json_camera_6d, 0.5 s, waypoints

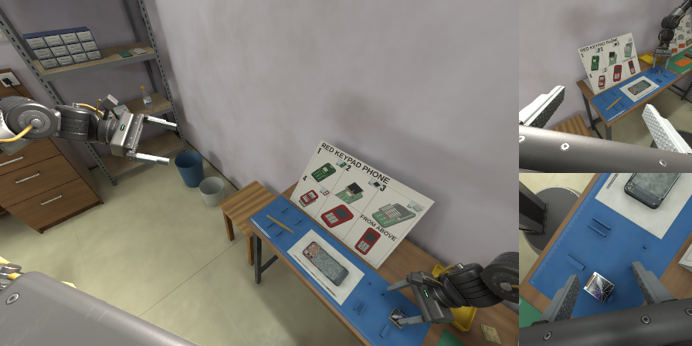R 406 384 625, -42 62 66, 4 -71 70, 74. L -250 -82 585, 92 17 36, 4 86 -51, 110. Camera 775, 0 -71 -70
{"right": {"position": [0.406, 0.384, 0.625], "rotation": [-0.908, -0.322, -0.269, 0.045, -0.712, 0.701], "gripper": 0.074}, "left": {"position": [-0.250, -0.082, 0.585], "rotation": [0.400, -0.482, -0.780, 0.043, 0.860, -0.509], "gripper": 0.110}}

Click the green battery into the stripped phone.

{"right": {"position": [0.464, 0.414, 0.589], "rotation": [-0.832, -0.553, -0.037, 0.410, -0.659, 0.631], "gripper": 0.074}, "left": {"position": [-0.250, -0.082, 0.585], "rotation": [0.401, -0.481, -0.780, 0.043, 0.860, -0.509], "gripper": 0.110}}
